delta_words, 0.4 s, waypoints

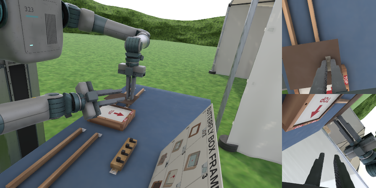R -59 281 666, 75 6 66, -43 -72 54, 25. L -21 352 831, 2 100 -3, 94 -2 -34, 10. Base. Camera 434, 4 37 93, 99 -10 0

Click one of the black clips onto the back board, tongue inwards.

R right 14 down 19 near 61 tipnear 24 ccw 21 tipleft 2 L left 27 down 9 near 108 tipnear 1 ccw 1 close 10 B500500500
